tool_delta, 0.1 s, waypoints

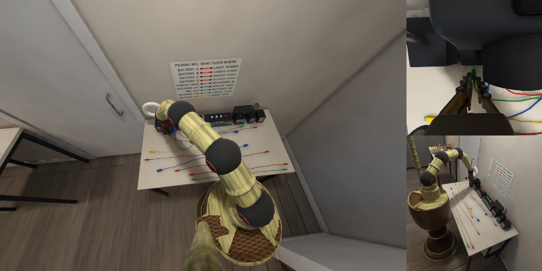R -275 996 574, -1 99 10, 99 0 13, 10. Base. Head -6 61. Camera 1050, 0 88 48, 100 0 0

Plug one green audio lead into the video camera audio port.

R511500500500500500490 B500500500 E497500
